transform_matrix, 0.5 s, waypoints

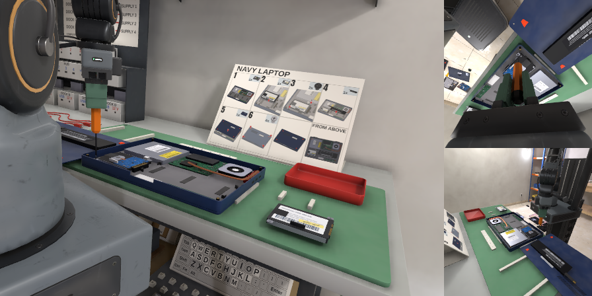R 326 268 153, 0 0 -100, 45 89 0, 18. Base. Camera -6 -317 257, 78 57 -27, 62 -78 12
matrix: -0.894 0.448 0.004 0.326 0.448 0.894 0.002 0.268 -0.003 0.004 -1.000 0.153; gripper: 0.018
base: 0.000 0.000 0.000

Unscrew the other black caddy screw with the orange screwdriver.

matrix: 0.100 0.995 0.003 0.326 0.995 -0.100 0.002 0.268 0.003 0.003 -1.000 0.153; gripper: 0.009
